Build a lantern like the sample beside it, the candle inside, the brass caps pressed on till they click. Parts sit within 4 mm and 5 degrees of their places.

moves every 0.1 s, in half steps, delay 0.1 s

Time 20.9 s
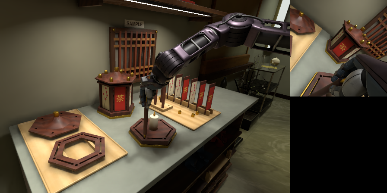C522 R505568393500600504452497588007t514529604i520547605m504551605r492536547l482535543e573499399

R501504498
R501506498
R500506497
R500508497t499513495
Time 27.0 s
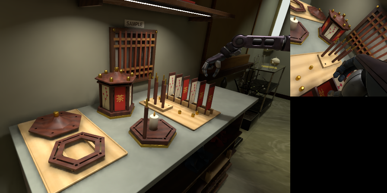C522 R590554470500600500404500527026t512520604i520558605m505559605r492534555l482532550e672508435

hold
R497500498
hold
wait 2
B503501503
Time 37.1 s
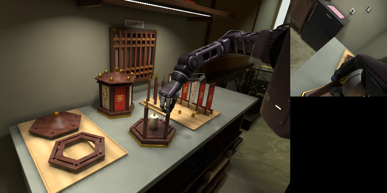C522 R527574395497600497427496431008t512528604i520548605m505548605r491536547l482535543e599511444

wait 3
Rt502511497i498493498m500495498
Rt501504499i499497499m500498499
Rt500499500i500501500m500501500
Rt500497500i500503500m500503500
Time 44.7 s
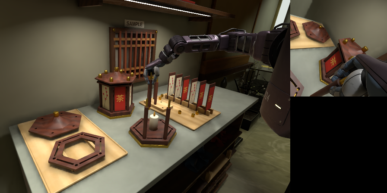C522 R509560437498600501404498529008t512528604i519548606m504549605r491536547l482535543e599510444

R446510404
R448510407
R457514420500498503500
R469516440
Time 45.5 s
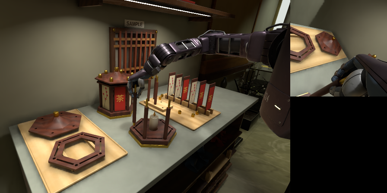C522 R494567412497600501404497528008t512528604i519548606m504549605r491536547l482535543e574513441

hold
hold
R503502495
R503504492
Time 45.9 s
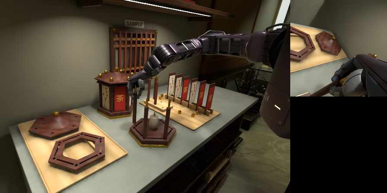C522 R494567412497600500404497528008t512528604i519548606m504549605r491536547l482535543e574513441

hold
R502500496
hold
hold
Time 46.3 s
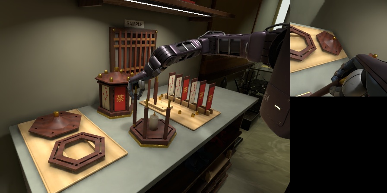C522 R494568411497600500404497528008t512528604i519548606m504549605r491536547l482535543e574514441

hold
hold
R502500499500502500500
hold
R502502499t500514495m501494497
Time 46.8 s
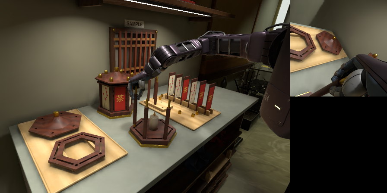C522 R495568411497600500404497529008t512528604i519548606m504549605r491536547l482535543e574514441

R499504498
R499506498
R500506497
R502508496
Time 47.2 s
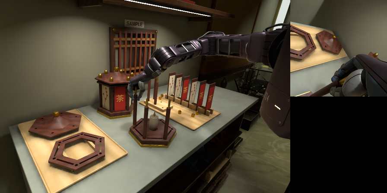C522 R494570411497600500404497529009t511528604i519548606m506550605r491536547l482535543e574514441

R502508496
R502508499
R502508499
R502510499t503514495
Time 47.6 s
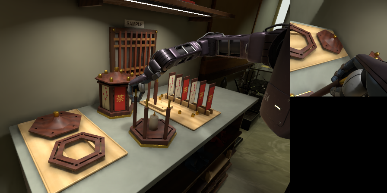C522 R494571411497600500404497529009t511528604i519548606m506550605r491536547l482535543e574515441

R500508497
R500508497
R500508497
R500506497
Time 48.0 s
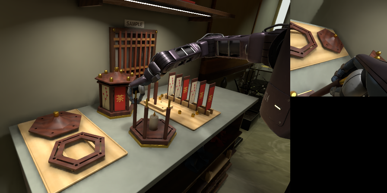C522 R494574411497600500404497529009t511528604i519548606m506550605r491536547l482535543e574516441

hold
Rt504515495i499491496
R500498497
hold
hold
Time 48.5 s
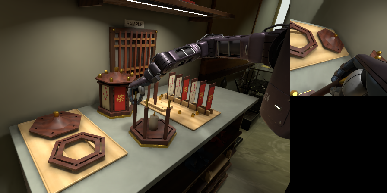C522 R494574411497600500404497529008t512528604i520547605m506550605r491536547l482535543e574516441

hold
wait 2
Rt502508498i498495499m500496499
Rt500501500i500499500m500499500
Rt500498500i500502500m500502500
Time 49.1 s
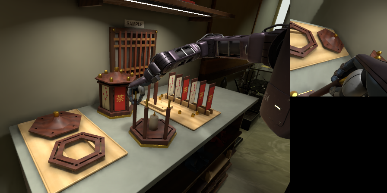C522 R494574411497600500404497529009t512527604i521548606m506550605r491536547l482535543e574516441

Rt500496500i500504500m500504500
R502500499t500494500i500509500m500507500r500500501l500500501
Rt500494500i500509500m500507500r500499504l500499503
Rt501497500m500504500r500499503l501498505
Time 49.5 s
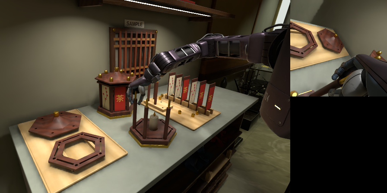C522 R494574411497600500404497529020t512522605i521554606m506555605r491536547l481535543e574516441

Rt501500500i499502500r500499505l500499503
R500492497
R500478497r500501503l500500501
R500460497r500500502
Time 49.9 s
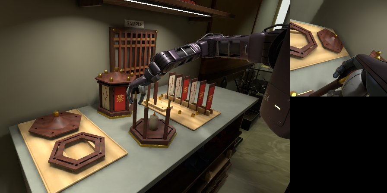C522 R494573411497600500404497529024t513521605i520557606m506558605r491535553l481533547e574516441

R500438497l501500501
R502432499t500499500i500501500m500501500l501500501
R503444503500498500500r500499501l501500501
R506462516l500500501
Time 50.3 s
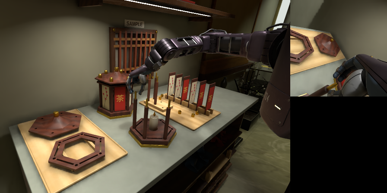C522 R495561411497600500404497529025t513521605i520558606m506558605r491535554l482533548e575512441

R513474542500496500500l500500502
R521484567500492500500
R531492587499490498500
R536496596499490498500
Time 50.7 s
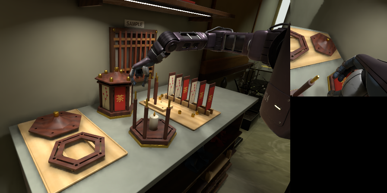C522 R498556422497600500403497525026t513520605i520558606m506559605r491534555l482533550e582510443

R538496599500490500500
R540498601502490499500
R540500601502488499500
R540502601502488499500
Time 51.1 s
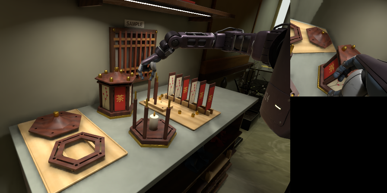C522 R506556444498600499402499517026t513520605i520558606m506559605r491534555l482533550e596510444

R538502599502488499500
R538502599502488499500
R538502599502488499500
R535504592502490499500
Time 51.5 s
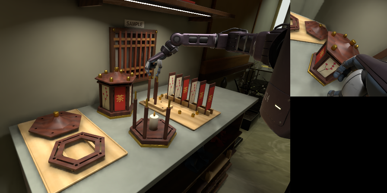C522 R515556466499600499400499509026t513520605i520558606m506559605r491534555l482533550e601510443

R530508580502490499500
R521510558
R512514529502496499500e486498502
R505514509
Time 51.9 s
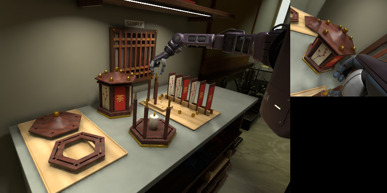C522 R521558481499600499400500503026t513520605i520558606m506559605r491534555l482533550e598511444

hold
R500502497
hold
hold
R500508497503500500500
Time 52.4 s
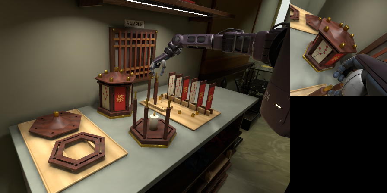C522 R521560482500600499400500502026t513520605i520558606m506559605r491534555l482533550e597510444

R500520497
R500534497
R500542497t500501500i500499500
R500546497t500506499i500497499m499498499l500500499
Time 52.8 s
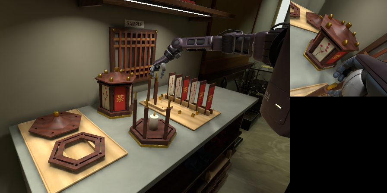C522 R521565482500600500400500502026t513520605i520558606m506559605r491534555l482533550e596511444

R500544497t500505500i500494500m499496500l501500500
R500534497t500505500
R500524497i500496500m500496500
R499512496t500504500i500494500m500496500
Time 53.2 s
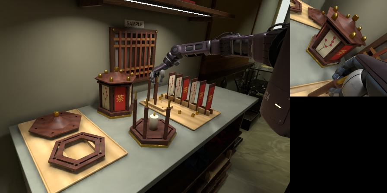C522 R521574482500600500400500502016t513526604i520553606m505555605r491534555l482533550e595514444

Rt500504500m500496500
Rt500504500i500495500m500496501
Rt500499500i500500499m500498501
Rt501506498i499496499m500499499
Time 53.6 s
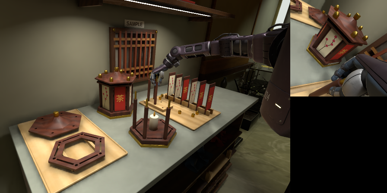C522 R521575482500600500400500502011t512527605i520549606m505552606r491534555l482533550e594515444

Rt501512496i499494498m500496497r500500498l500500498
hold
R500488497r500500497
R500476497i498494498m500495498l501500498
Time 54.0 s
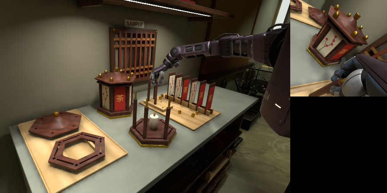C522 R521575482500600500400500502009t513529604i521548606m505552605r491534553l482533548e594515444

R502470496t501511497r500500498
R502468493m500494498r500500498l501500498
R503468482502494499500r500500498l500500498
R504472468500486500500t502513495i499493497m500493497r500500498
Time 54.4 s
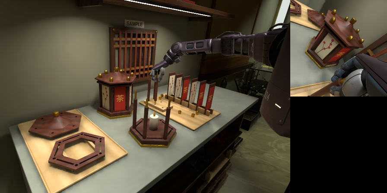C522 R521569481500600500400500502009t512529604i520548606m505552605r492534551l483533546e596513444

R508474448501478502500r500500498l500500498
R512478431501470502500r500501498
R518482420498466501500t502514495l500501498
R520488416497464500500r500501499
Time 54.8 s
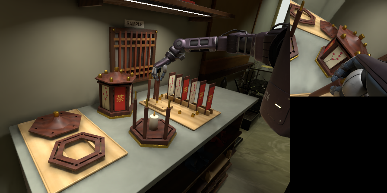C522 R523564470499600501401499484008t513529604i520547605m505552605r492534549l482533544e602511443

R519492415498462501500r500501499
R517496413498462501500m500493497l500501499
R517496413500462500500
R519496412499462498500
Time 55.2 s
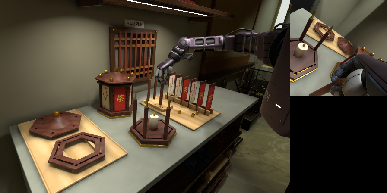C522 R527563452498600501409499458008t513529604i520547605m505552605r492535548l482535543e609509442

R520498411497462500500r500501499
R520498411497462500500
R519498412498464501500e509504498
R519498412498464501500e504506499
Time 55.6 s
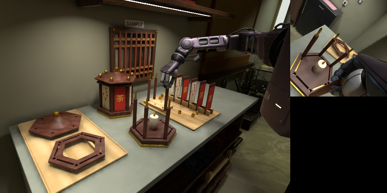C522 R531562434498600500425498434008t513529604i520547605m506552605r492536547l482535542e612509442

R521500418497464500500e502504499
R522504425497466500500e498500501
R520510440499476498500e498500501
R514514456500484500500e497502500
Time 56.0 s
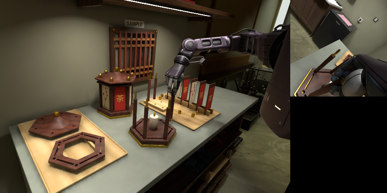C522 R535563417498600498443497418008t513529604i520547605m506552605r492536547l482535542e612509442

R507520475500490500500e497504500
R502522490
Ri498494498m499492496
R499504498
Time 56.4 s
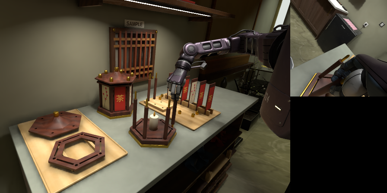C522 R537567413498600498448498415008t513529604i520547605m506552605r492536547l482535542e612510442

hold
hold
hold
R500500497
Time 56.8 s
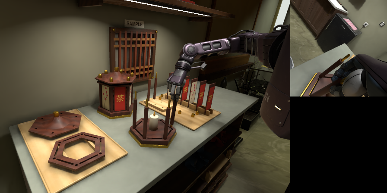C522 R537567413498600498448498415008t513529604i520548605m505551605r492536547l482535542e611510442

R502504499499500498500
R502506499
R502504499500500497500
R502504499
